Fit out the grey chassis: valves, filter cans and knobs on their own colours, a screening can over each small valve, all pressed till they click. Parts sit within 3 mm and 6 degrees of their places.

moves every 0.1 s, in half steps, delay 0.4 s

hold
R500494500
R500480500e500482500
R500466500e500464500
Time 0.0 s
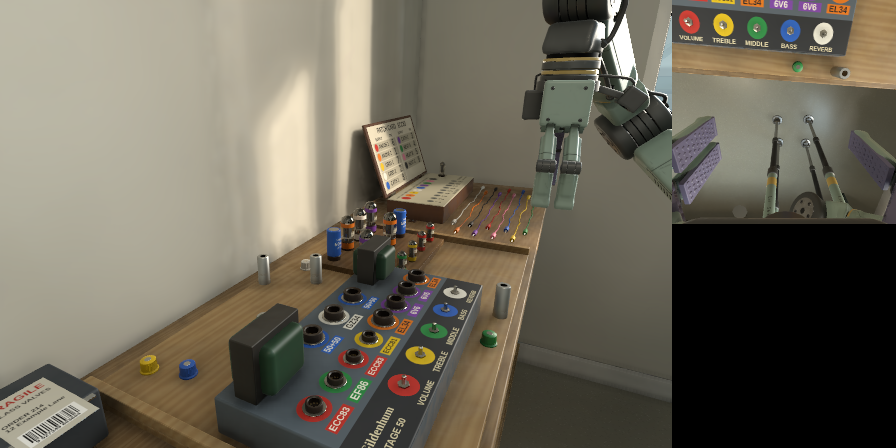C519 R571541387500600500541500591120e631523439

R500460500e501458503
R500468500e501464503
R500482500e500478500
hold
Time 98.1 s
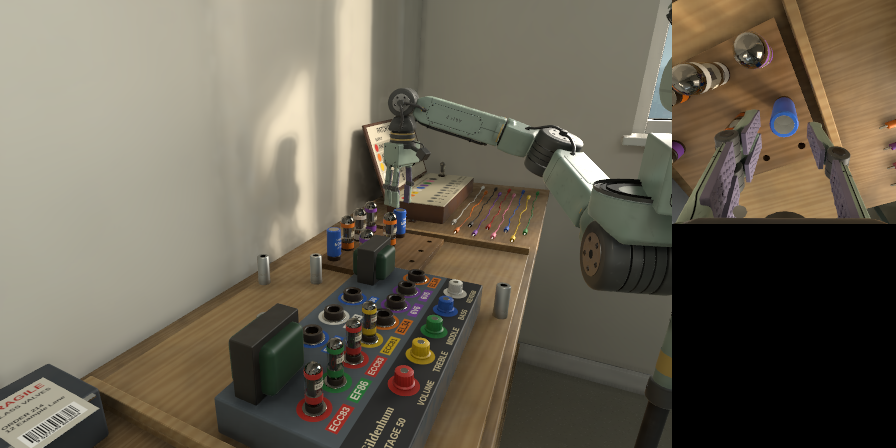C519 R541578520500600500578500563048e619543483

R500520500
hold
R500502500
R500500500500500500460
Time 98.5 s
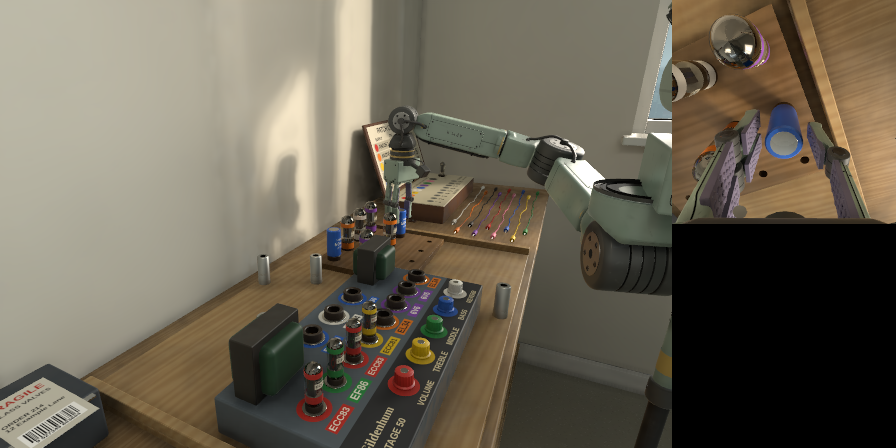C519 R541590520500600500578500563048e622549484

R500500500500500500460
R500500500500500500460
R500500500500500500460
R500500500500500500466
hold
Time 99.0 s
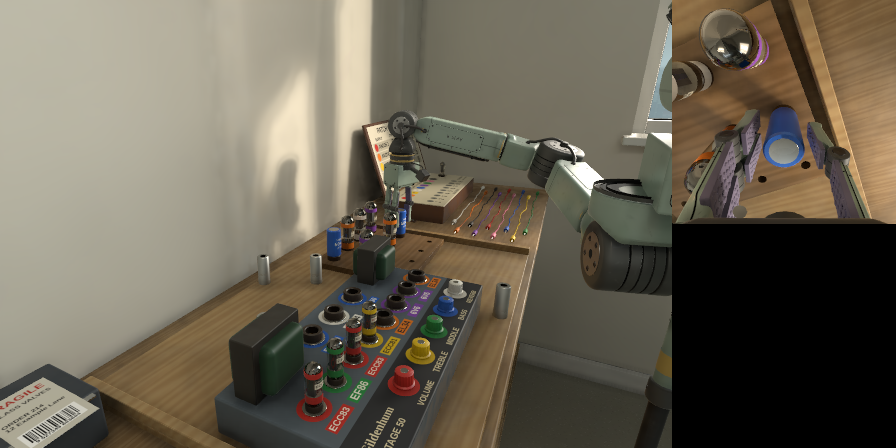C519 R541591520500600500578500563047e622550484

hold
hold
R500498500
R500484500
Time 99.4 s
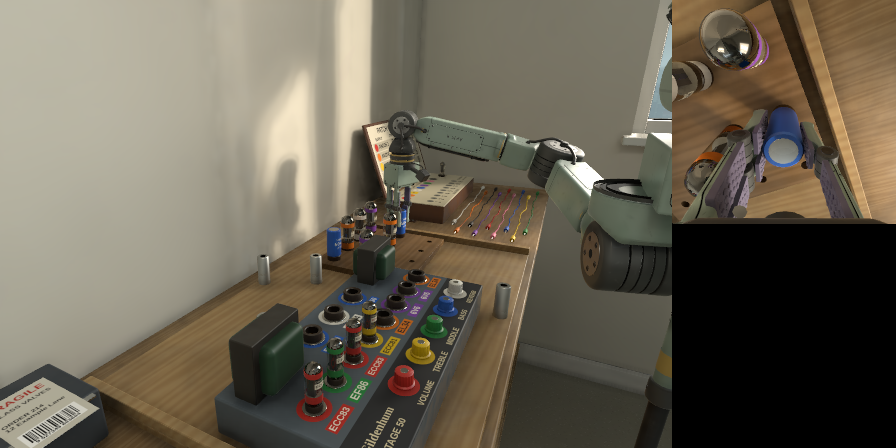C519 R541591520500600500578500563033e622550484

R500464500
R500436500
R499414497
R495402487
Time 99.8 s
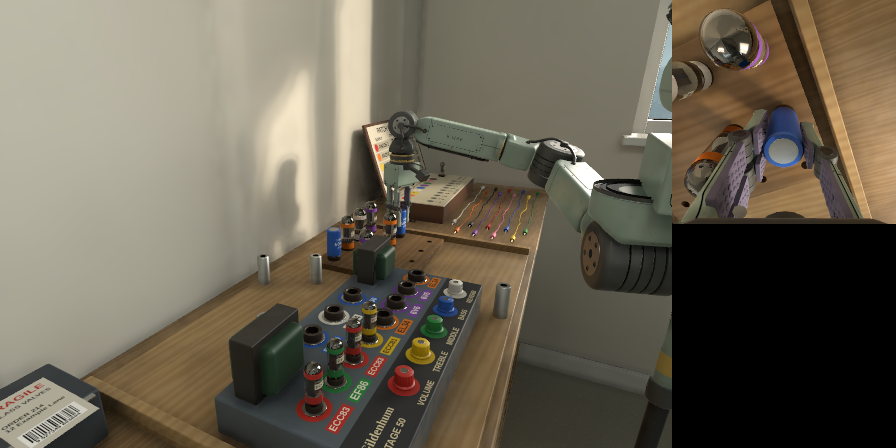C519 R541591520500600500578500563032e622550484

R490402474
R482414451
R473434427
R465454410
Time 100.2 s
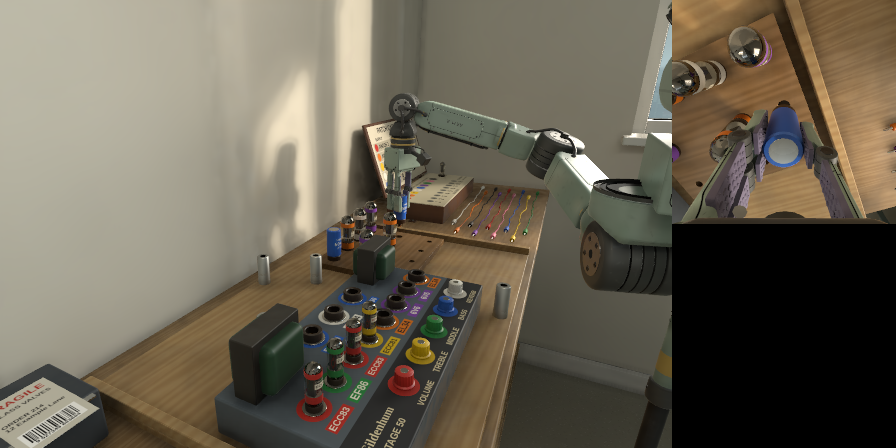C519 R541578519500600500578500563032e620543483

R463474405
R463488401
R462496398e484484493
R463498401e480482491
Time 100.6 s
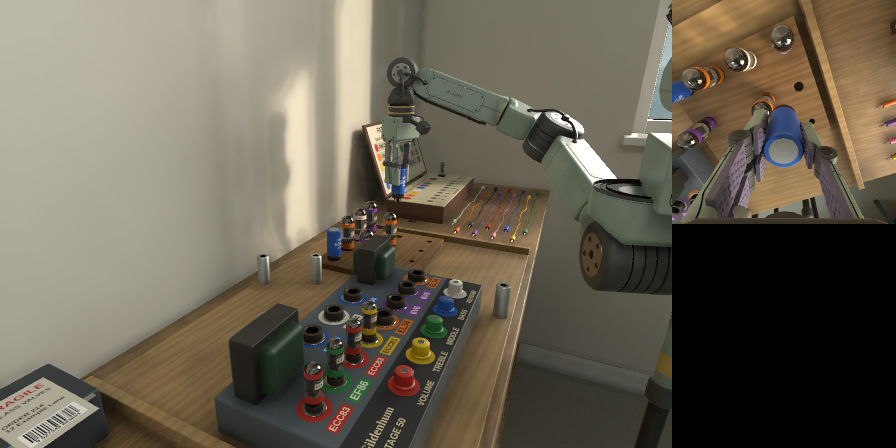C519 R537560509500600500578500563032e616533480

R460500397
R462500398
R462500398
R461500400
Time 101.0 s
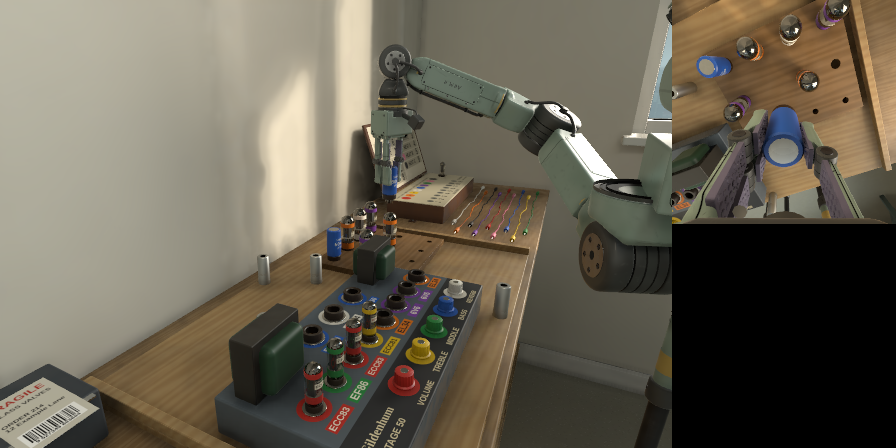C519 R529556488500600501578499563032e612529478

R461500400e455478483
R463500401
R462500396e439494484
R462500398e429510488
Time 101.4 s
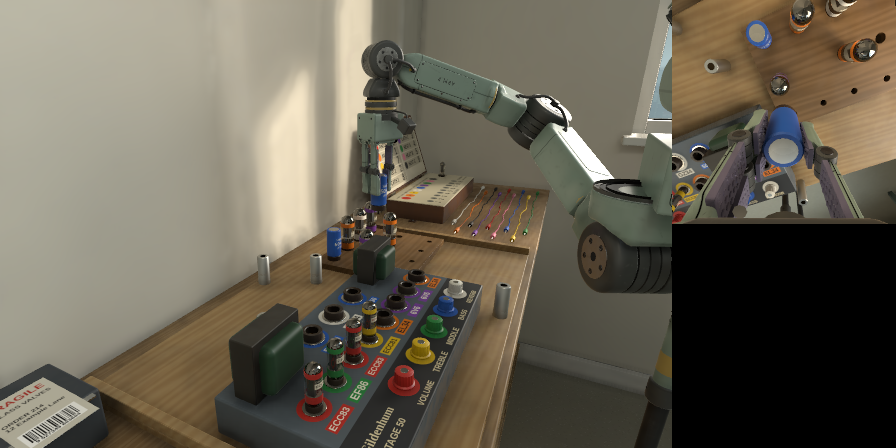C519 R520556465500600501578499563032e605526476

R461502400
R463500401e426502474
R463498399e420508469
R460500397
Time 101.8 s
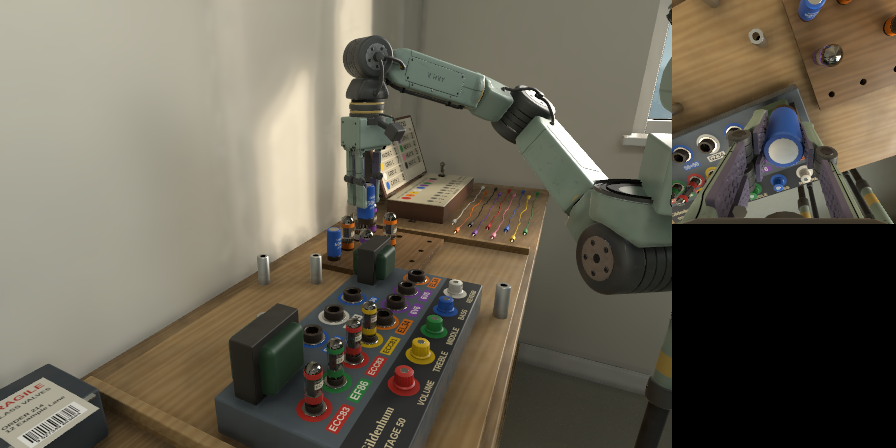C519 R512556442500600501578499563032e593522472

R460504402
R463506399e425504452
R463512399e420520452
R462526407
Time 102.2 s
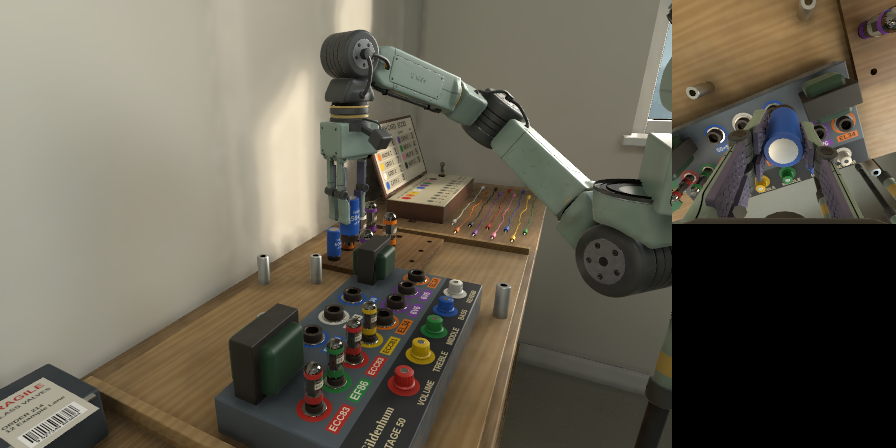C519 R503556420500600500578500563032e575523466

R467536416
R479546443
R488554468
R494546489
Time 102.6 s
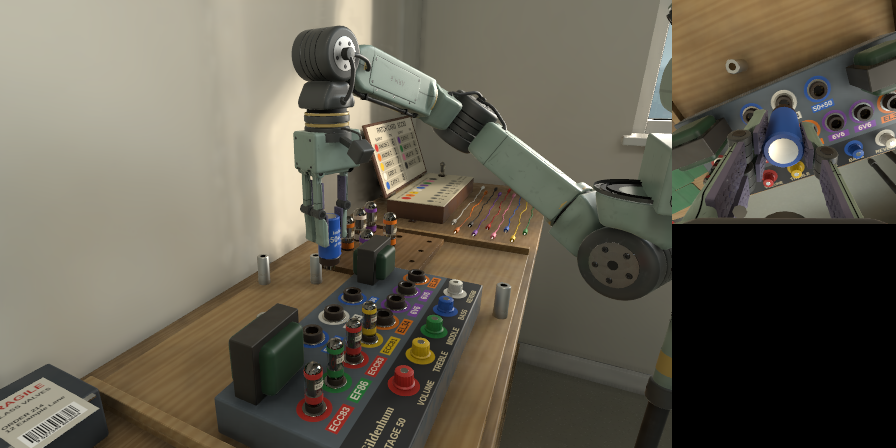C519 R495558398500600500578499563032e558524456

R499532497
R502512501
hold
R500500500
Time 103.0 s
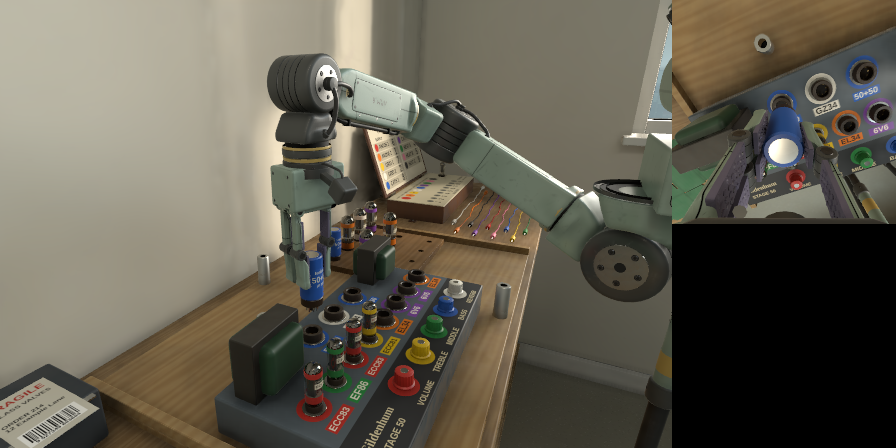C519 R490567384500600500578500563032e549527449

R500500500
hold
R502504501
R502508501
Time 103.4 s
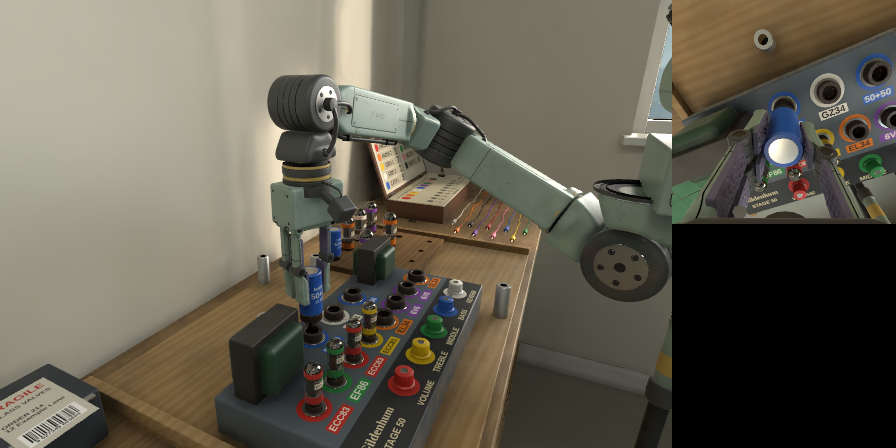C519 R489572384500600500578500563032e549529450

R500512500
R500516500
R500516500
R500516500
R499520502
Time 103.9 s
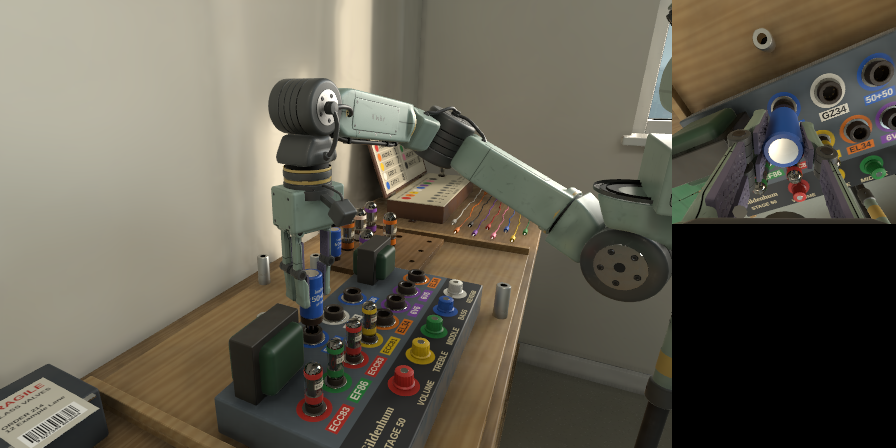C519 R490573384500600500578500563032e549529450

R499524502
R499528502
R500532500
R499532502
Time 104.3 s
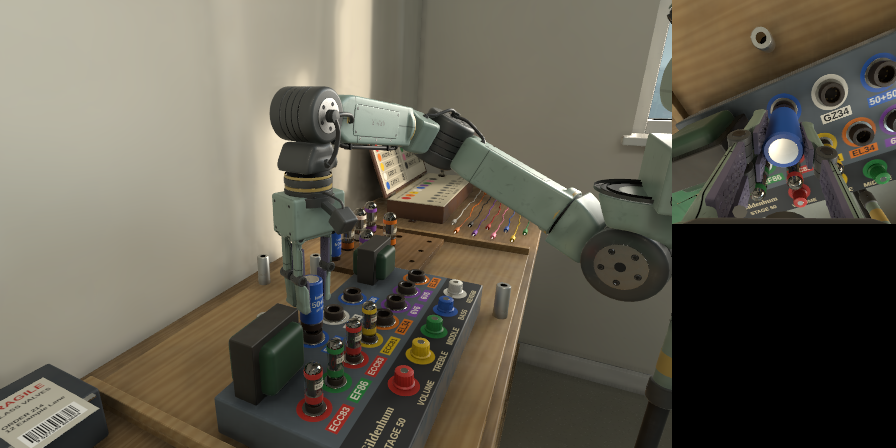C519 R490575384499600500578500563032e549530450

R499532502
hold
hold
R500512500
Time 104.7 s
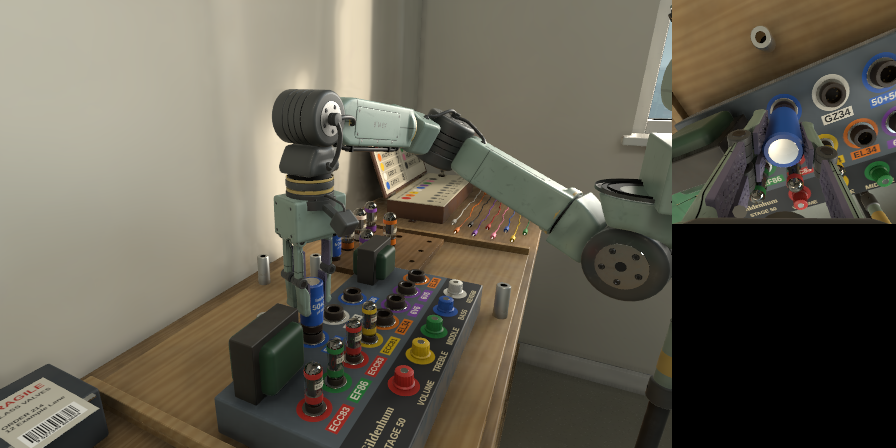C519 R490577384499600500578501563032e549531451

R500500500
R500498500
R500498500501498498510
R500498500501498498509
hold
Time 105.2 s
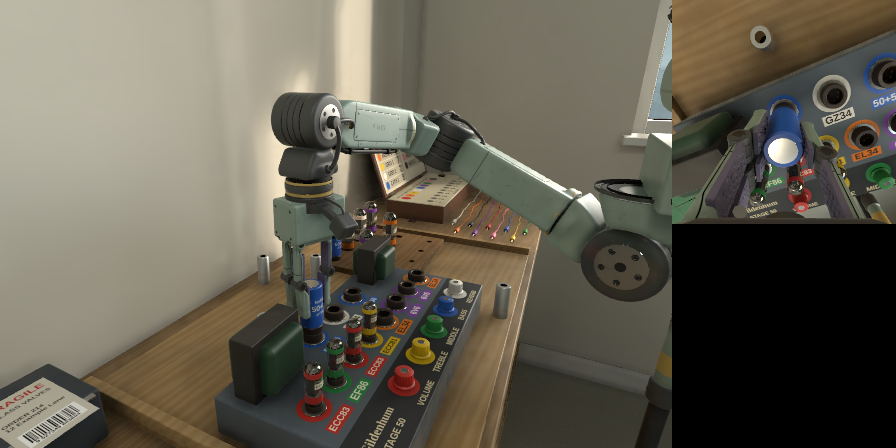C519 R490577384499600500578501563032e549531451

hold
R500498500
R500484500
R500466500
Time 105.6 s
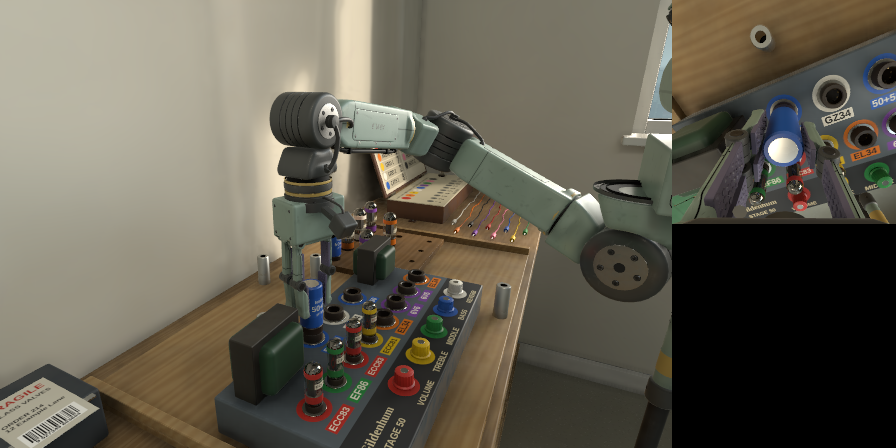C519 R490577384500600500577500564039e548531451

R501444503
R503432508500500500507
R505440528
R509458554
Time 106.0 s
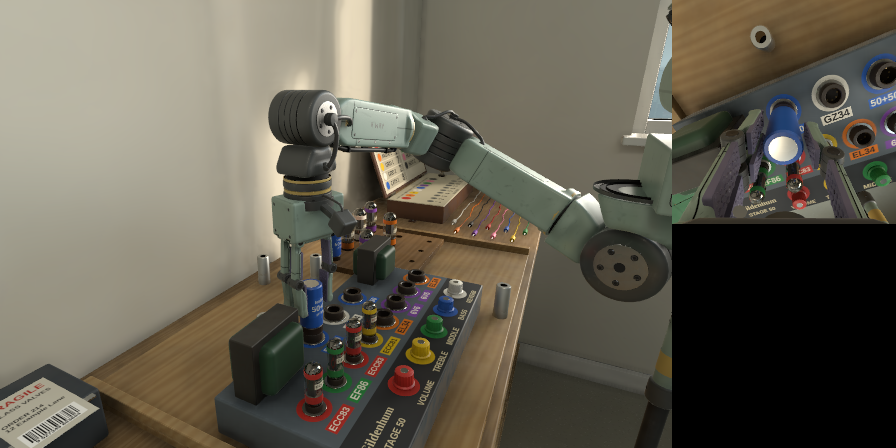C519 R490575384500600500577500564041e548531450

R514480583500498500500
R518496599500496500500
R520504609
R520506609501498498500
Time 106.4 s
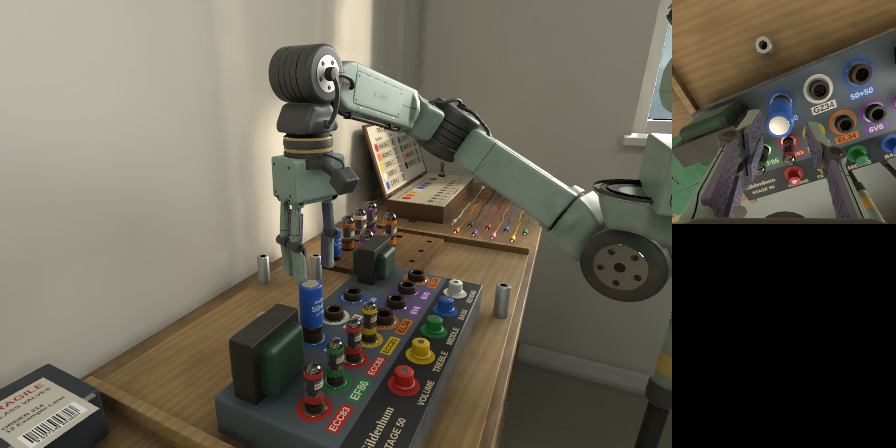C519 R490562387500600500577500564048e551526449

R520506609501496498500
R518506608e556514542
R520506609502498501500
R521506607502496501500
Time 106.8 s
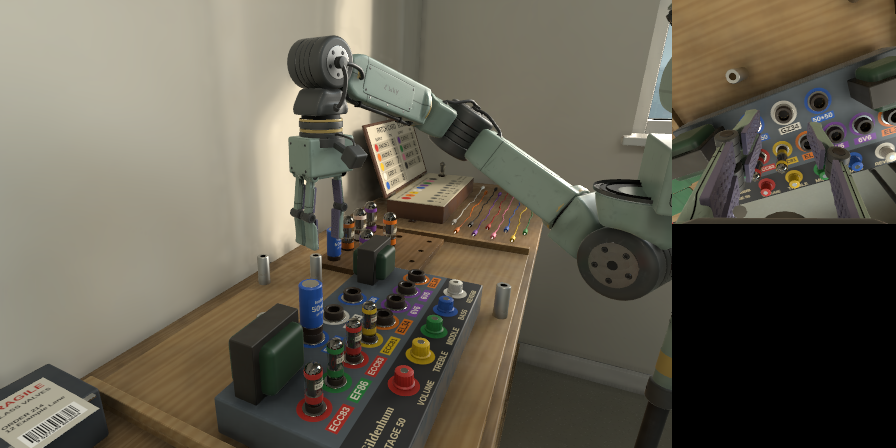C519 R494560407499600500576501565048e561528461

R520506609
R518506608501496498500e549502522
R519506611e553488514
R520504609502498501500e546496514
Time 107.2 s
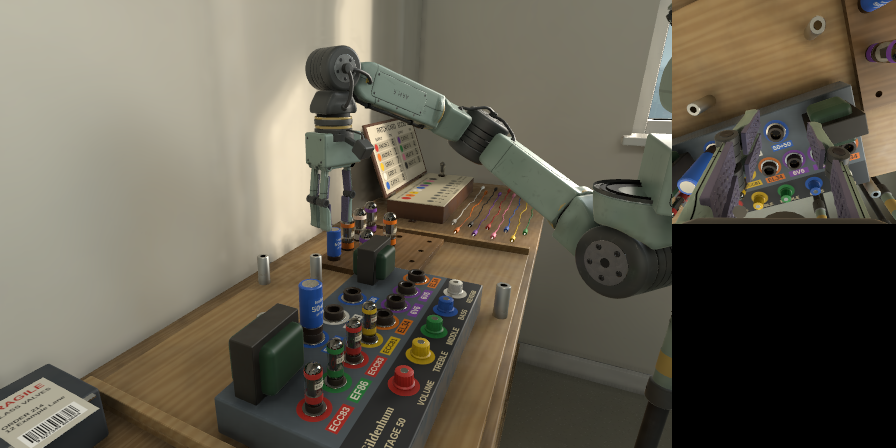C519 R498561431500600500574500567048e574532471

R520506609502498501500e536508513
R519506606500496500500
R519506606
R521506607502498501500
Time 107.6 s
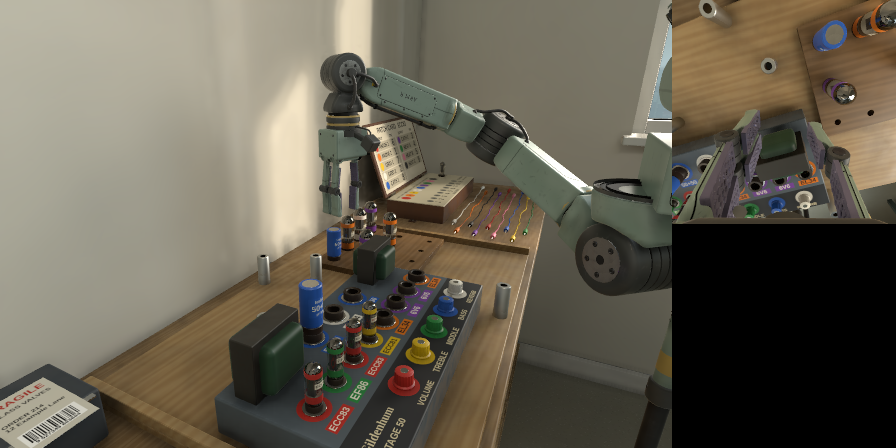C519 R503562456500600499572500569048e585533476

R519506606503496499500
R518506608503496499500
R518510604
R516516592502498501500
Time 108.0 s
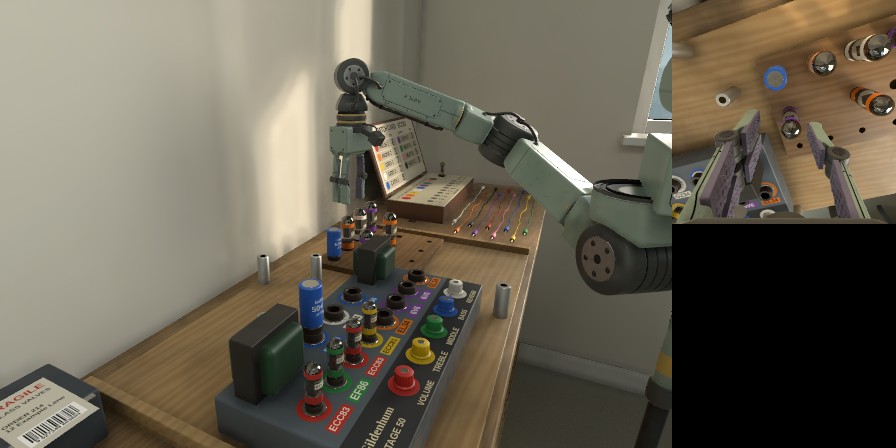C519 R508563480500600499571501570048e592536479

R511530566
R505542539
R501540518
R500528504
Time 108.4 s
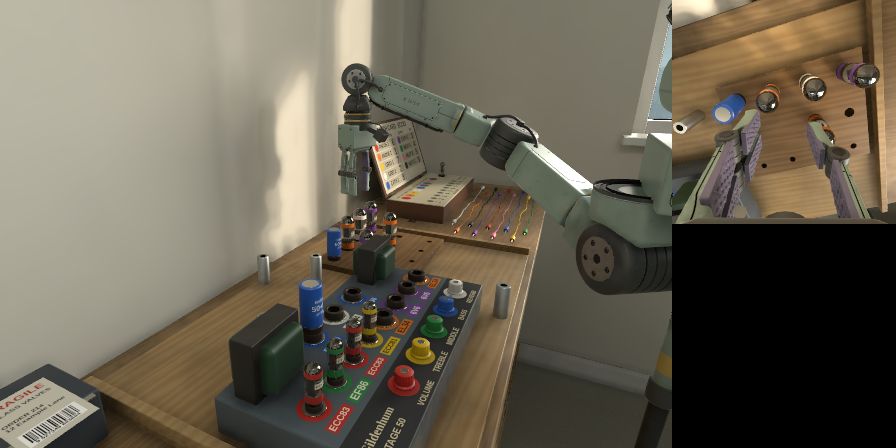C519 R512565504500600499569500572048e592538479

R498514499
hold
R498500499500498500500
R501500498
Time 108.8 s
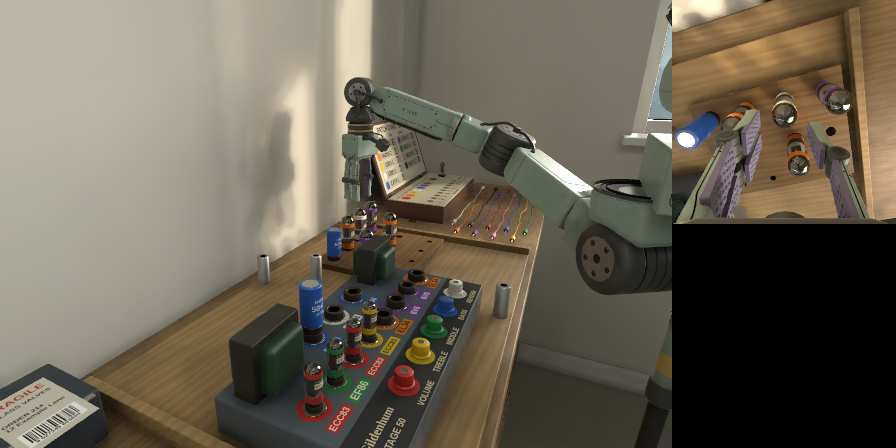C519 R514573514500600500569500573048e592541481

hold
R500500500
R500504500
R501526498e509506504
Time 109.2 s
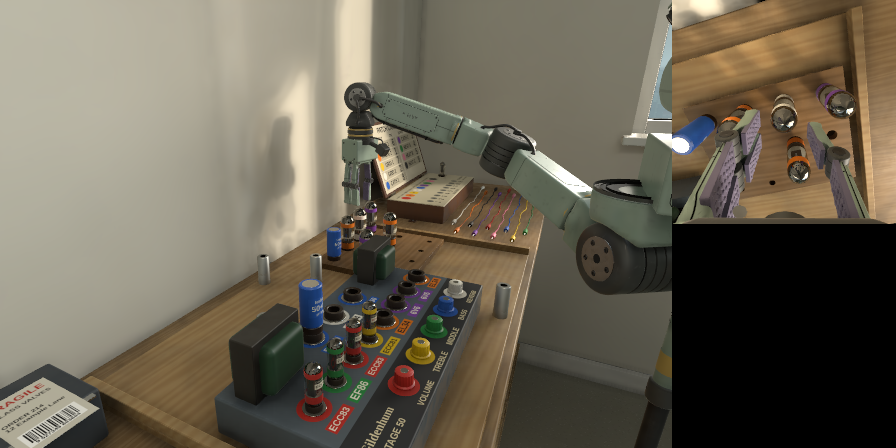C519 R514574514500600500568500573048e593542481

R503548499e520504504
R503558499e519508506
R502554501e514520508
R500540500
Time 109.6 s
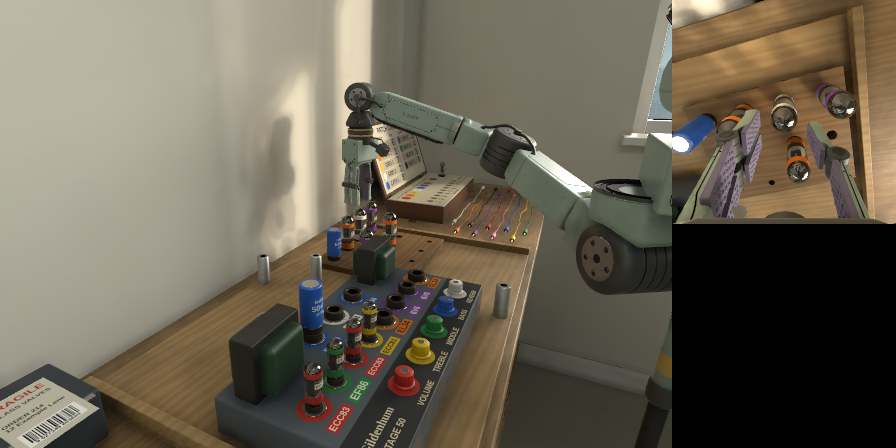C519 R514575514500600500568500573048e593543481

R500522500
R500506500
hold
R500500500500500500460
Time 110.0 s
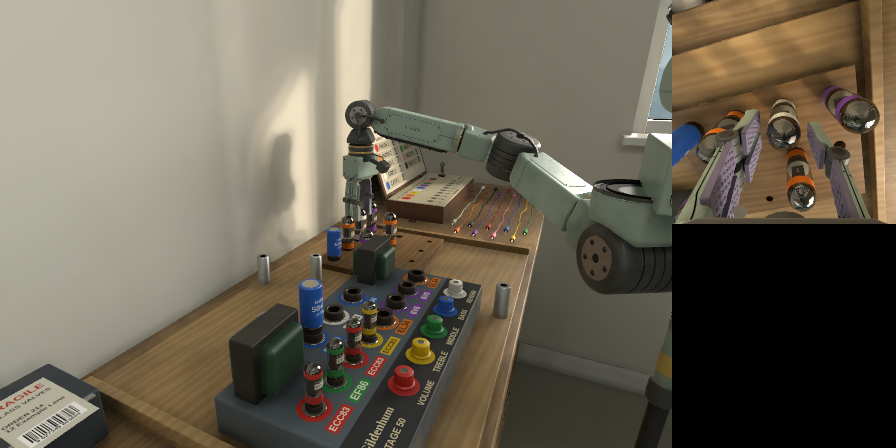C519 R514586514500600500568500573048e597545483

R500500500500500500460
R500500500500500500460
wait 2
R500500500500500500460
R500500500500500500464
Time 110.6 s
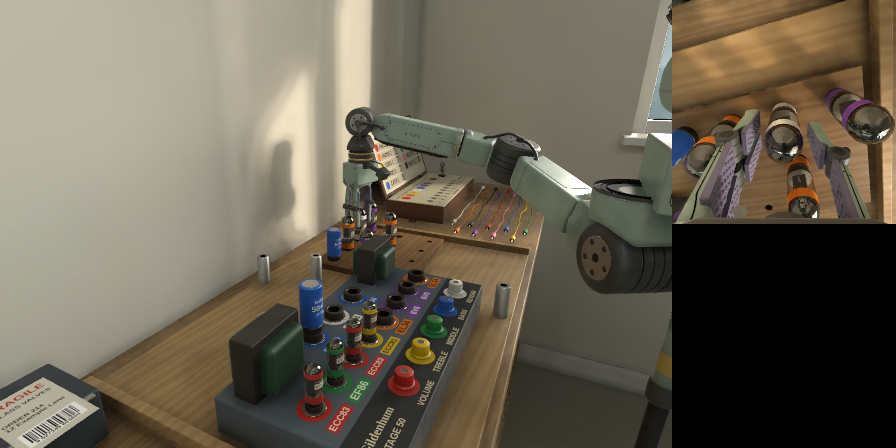C519 R514589514500600500568500573048e597547483

hold
hold
hold
R500498500
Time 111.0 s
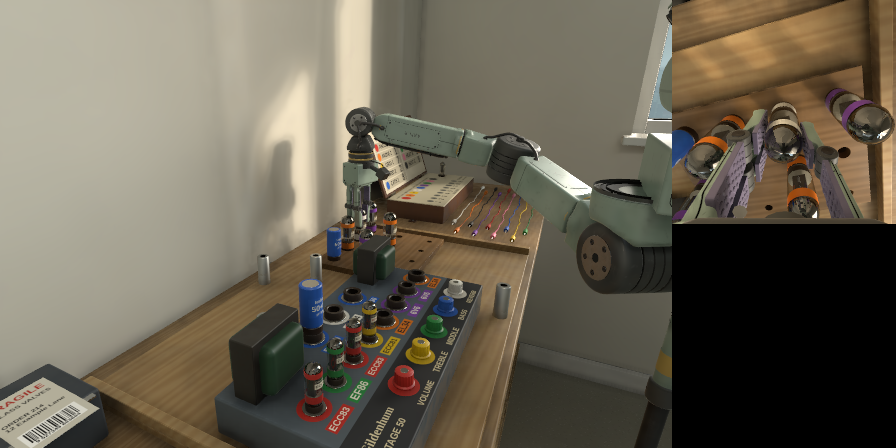C519 R514589514500600500568500573033e597547483

R500486500
R500468500
R500440500
R499418497
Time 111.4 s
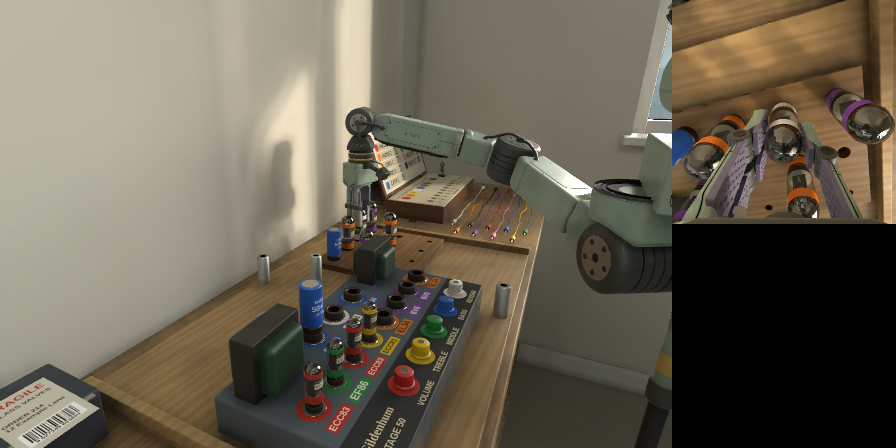C519 R514589514500600500568500573032e597547483

R497408486
R495406472
R493420447
R490436424
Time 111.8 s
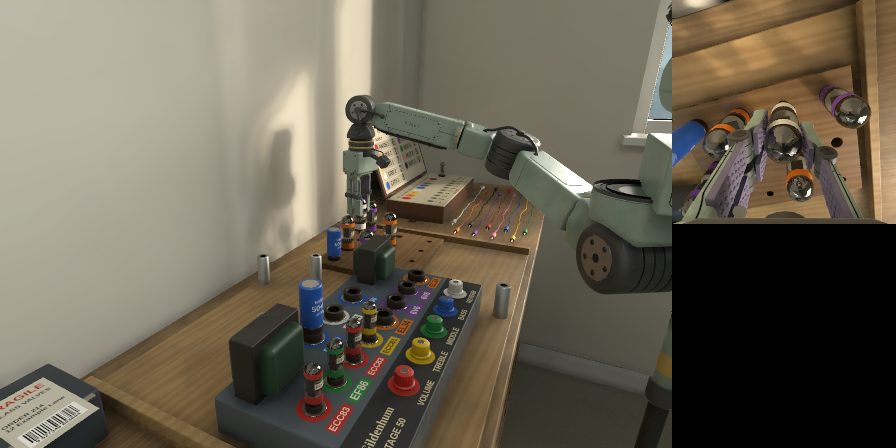C519 R514579514500600500568500573032e596543482

R488458412
R485472404
R485486400
R486494398
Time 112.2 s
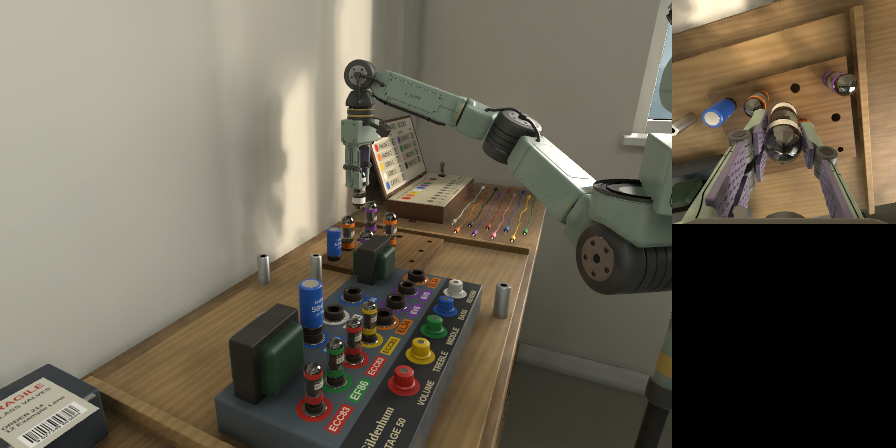C519 R513561505500600500568500573032e593533478

R486496398
R484498397
R485500395
R485500395e480482485
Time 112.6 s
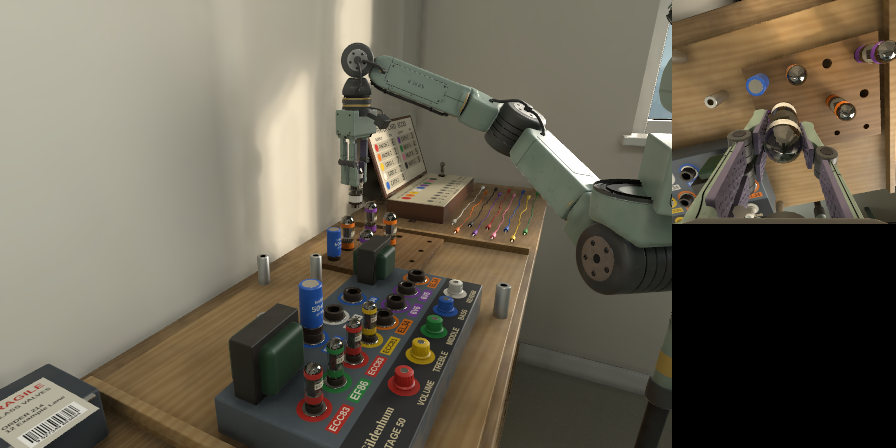C519 R510555483500600501568499573032e593529476

R486498398
R486498398
R484500397
R484500397
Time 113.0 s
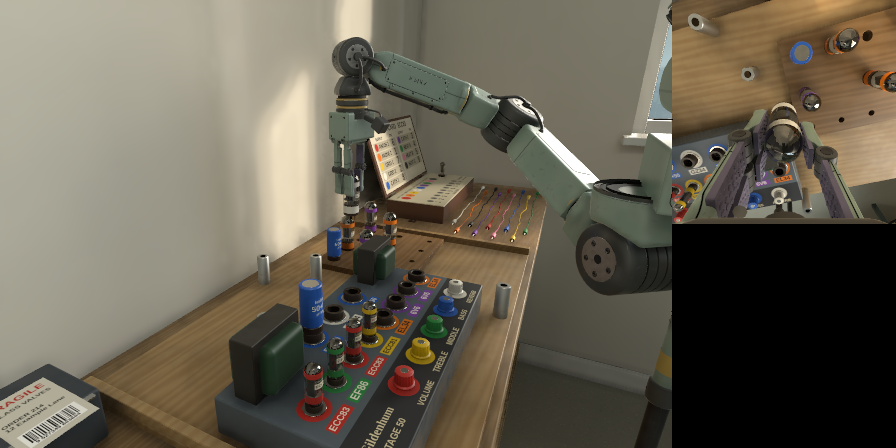C519 R507555460500600501568499573032e590526474

R486500398e447504481
R486500398e442508479
R484506397
R485512400
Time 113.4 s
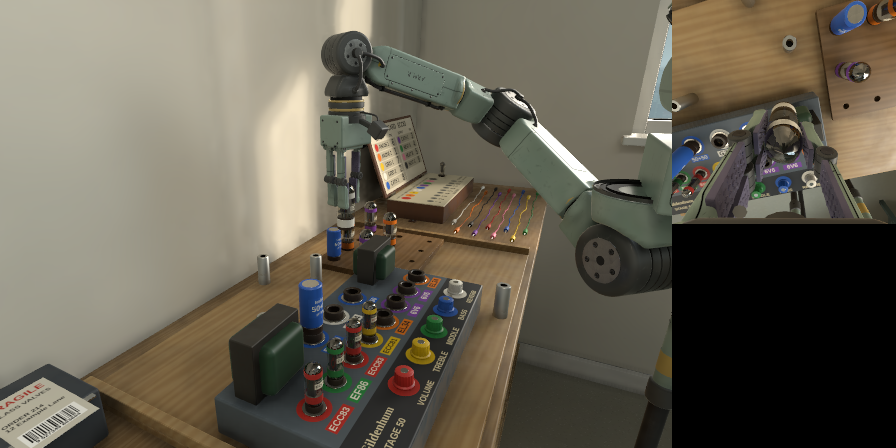C519 R503555438500600501568499573032e584522470

R488524407e444520478
R488538416e443530481
R490548443e463526490
R496550470
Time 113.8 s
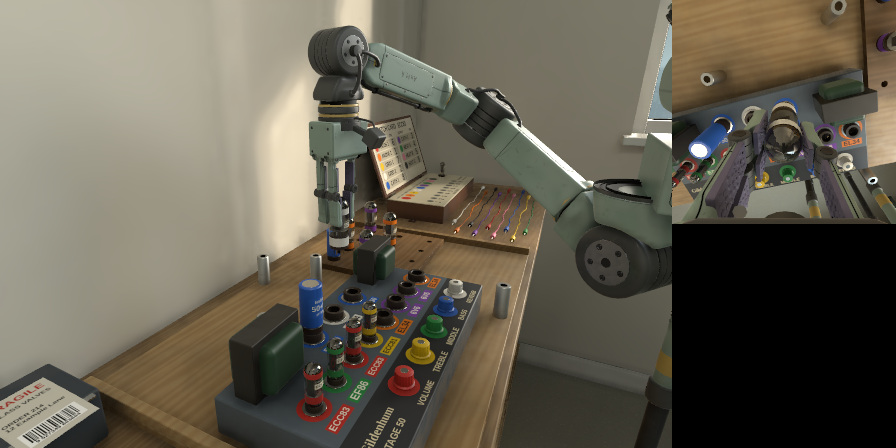C519 R500555415500600501568499573032e572522464

R499542488
R501528498
R499514502
hold
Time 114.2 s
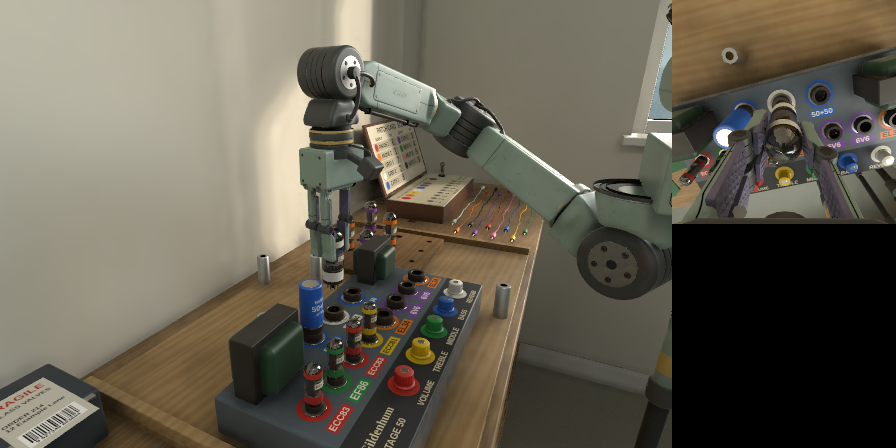C519 R497564399500600501568499573032e561526459

hold
hold
R502504501
R503508499
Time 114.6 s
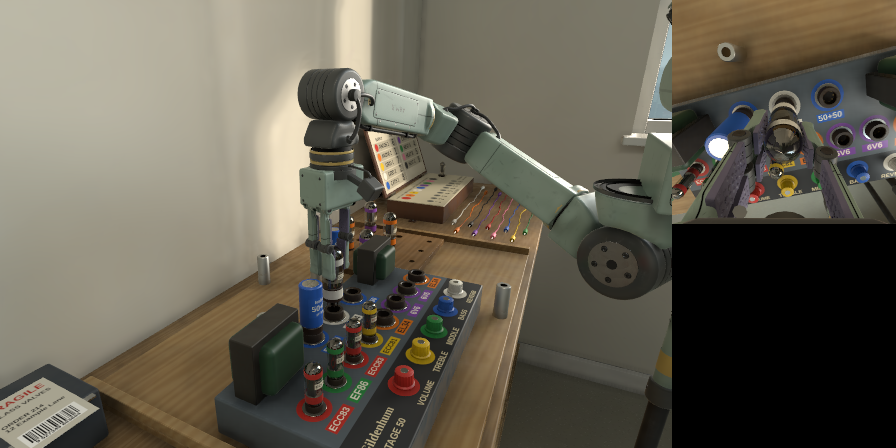C519 R497570399500600500568500573032e560529461

R503512499
R500514500
R500516500
R500516500
R500514500
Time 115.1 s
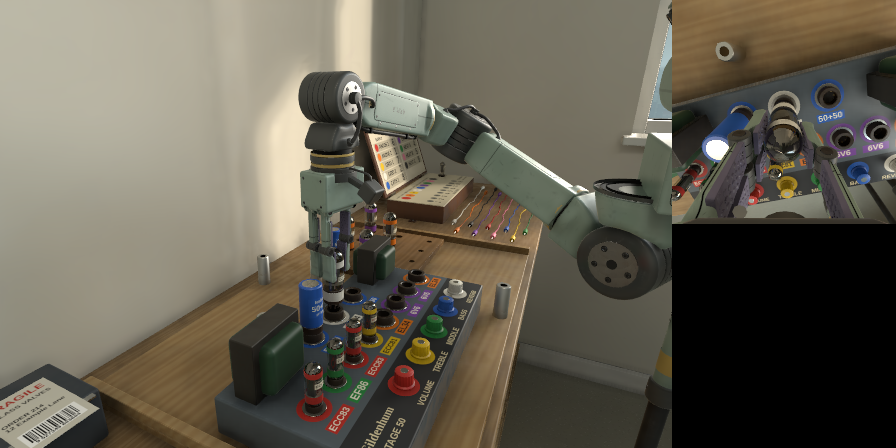C519 R498571399500600500568500573032e560529461

R500514500
R500520500
R499526502
R499526502
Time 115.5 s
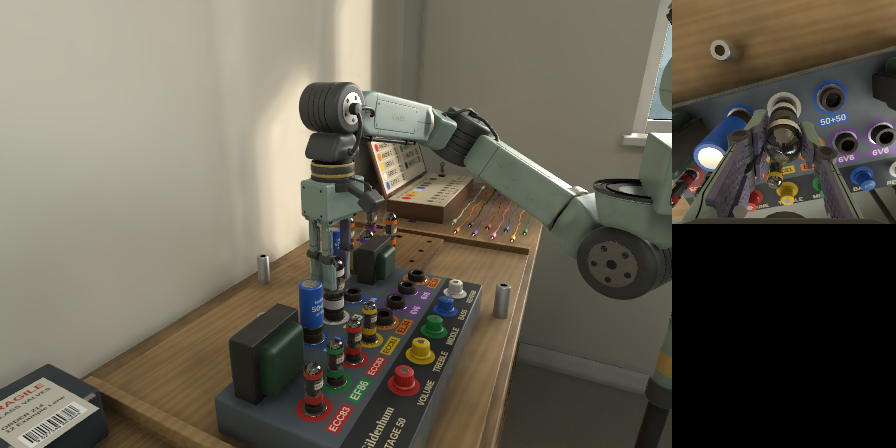C519 R498574399500600500568500573032e560531462

hold
hold
R500512500
R500500500
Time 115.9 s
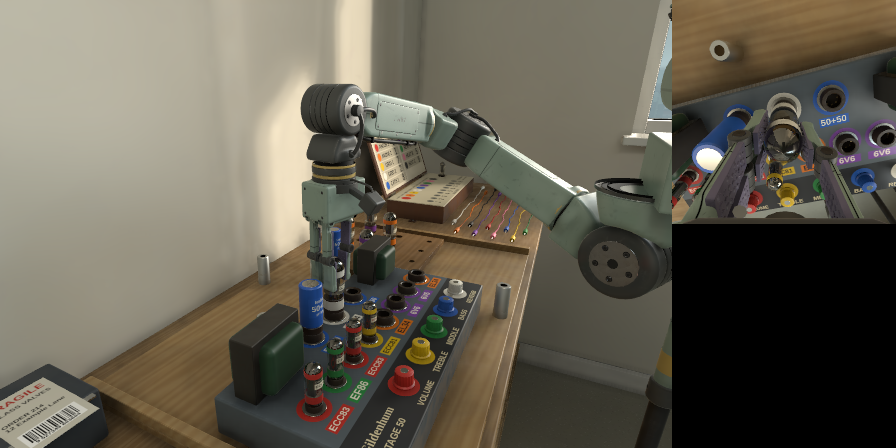C519 R498574399499600500568500573032e560531462

R500498500
R500498500501500498510
R500498500501500498508
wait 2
R500498500
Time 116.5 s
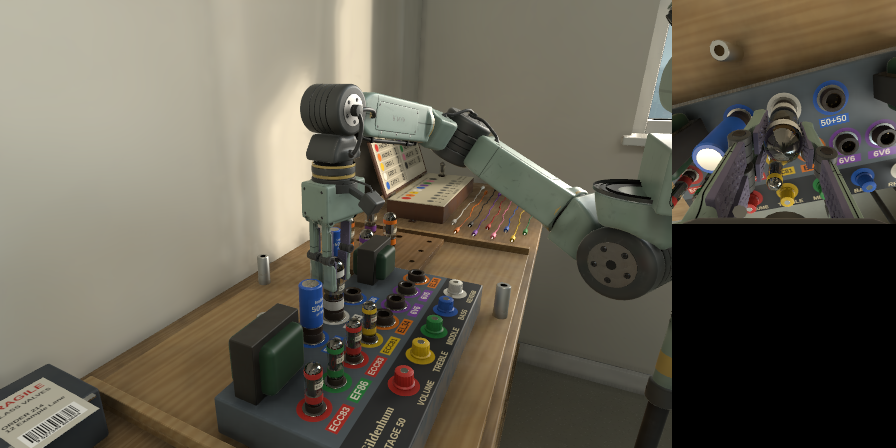C519 R498574399499600500568500573032e560531462

R500486500
R500468500
R500442500
R502424505500500500508
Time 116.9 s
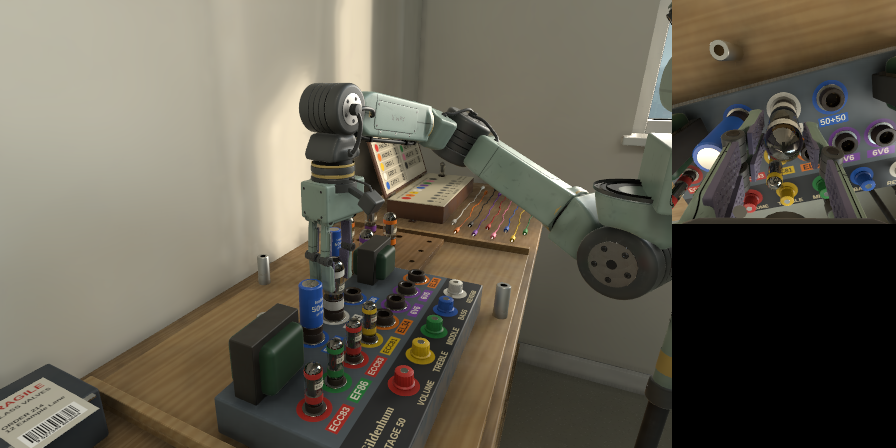C519 R498574399500600500568500573040e560531462

R506424520
R514438539
R521458566500498500500
R528482586500496500500e555506539
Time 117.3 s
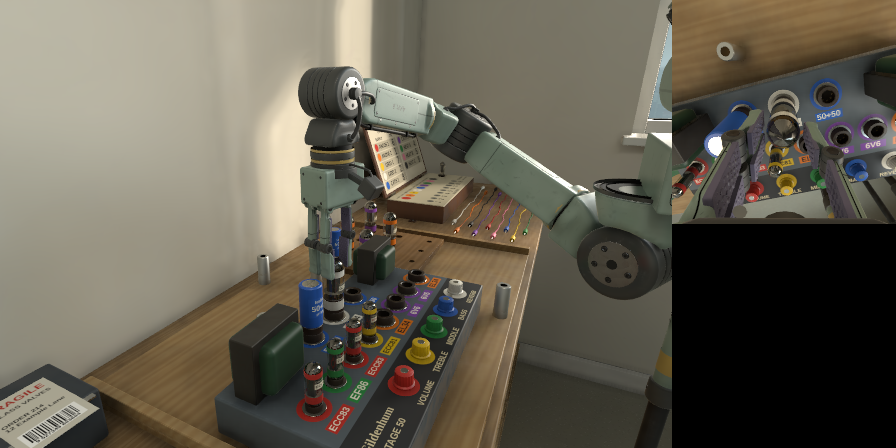C519 R498567399500600500568500573040e560528460

R532498597500496500500e561516546
R531506599e559524545
R531512599501496498500e558526543
R533514599501496498500
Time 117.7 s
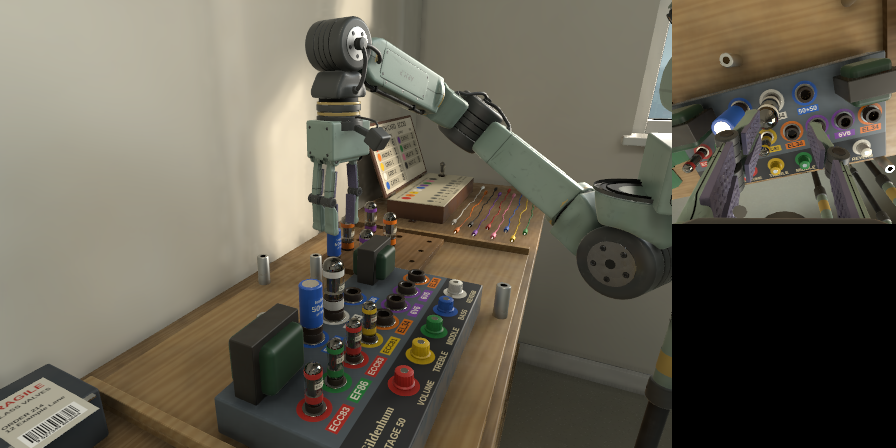C519 R501553407500600500568500574048e566524462

R533512599500496500500e568512530
R533512599e572498520
R533512599503498499500e564506519
R531512599503496499500e556514518
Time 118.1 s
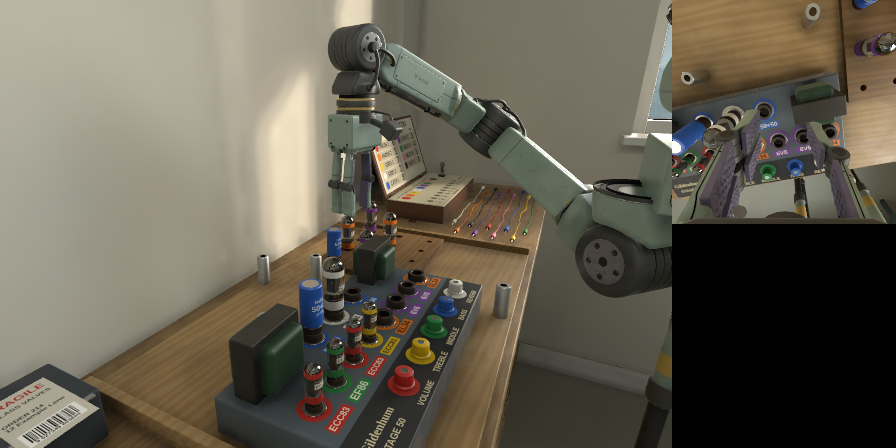C519 R508554429500600500565500576048e579529472

R532514601500496500500e561500509
R533512599500496500500e557498505
R534510602e547510507
R533512599502496501500
